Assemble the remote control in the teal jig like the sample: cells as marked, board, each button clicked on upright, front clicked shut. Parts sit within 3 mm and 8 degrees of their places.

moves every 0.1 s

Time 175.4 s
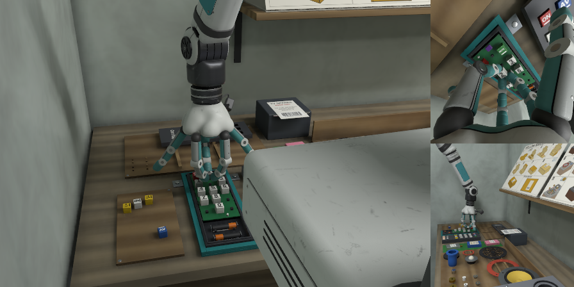C527 R498603422502599489516489402015t500484647i603466637m509512646r491512646l397467638e529459378

R501502500
R501500499500500500500
hold
hold
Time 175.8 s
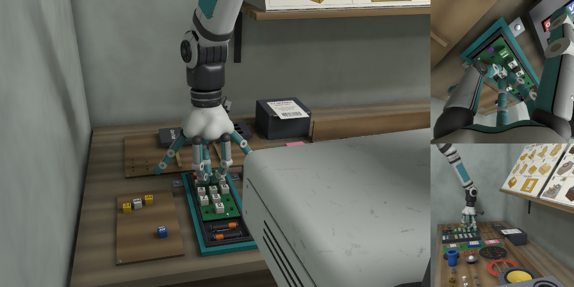C527 R498605423503599490521490403015t500484647i603466637m509512646r491512646l397467638e529460378

hold
hold
R503500499500499504500
R504502500501499506500
R504503500501500504500
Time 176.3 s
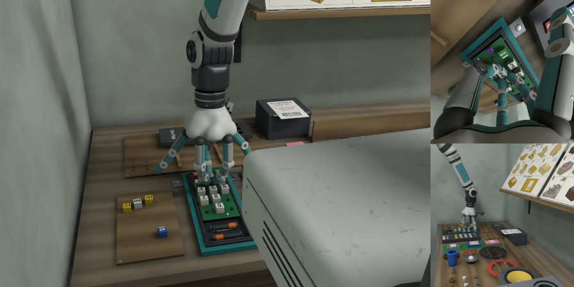C527 R498605423499599490522490403015t500484647i603466637m509512646r491512646l397467638e530460379

R502503499t500503498m499499499r499498499
R500502499
R500501500
hold
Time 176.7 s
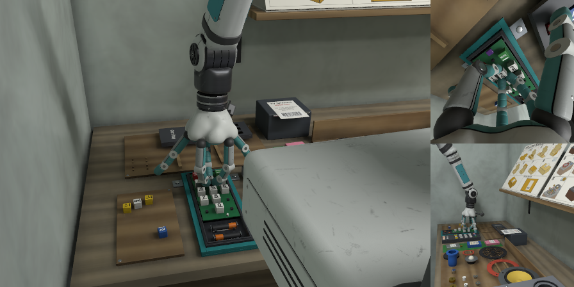C527 R498607423497600491522491403015t500485646i603466637m509513646r490512646l397467638e530460379

R502500499
hold
hold
hold
Rt500502499m500499500r501499500l498499498
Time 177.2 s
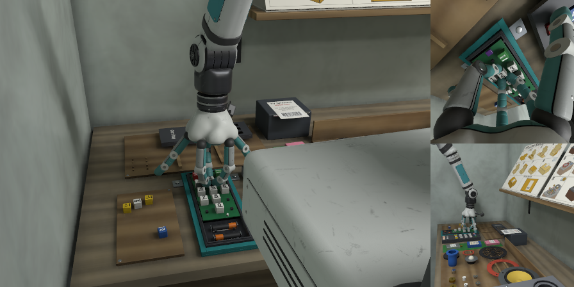C527 R498607423497600491522492403015t500485646i603466637m509513646r490512646l397467638e530460379

Rt500500501m500499500r501500500l499500500
R501498499t500499500m500501500r499500500
R501497499m501501500r499501500
R501494499
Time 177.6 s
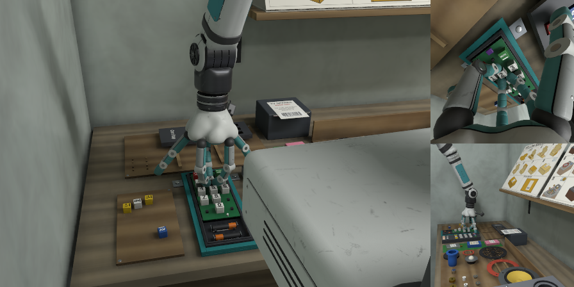C527 R498606423497600491522491403017t500484646i603466637m509514646r490513646l397467637e530460379

R501491499l501500501
R501492499l502500502
Rl501500501
R501498500l499500500
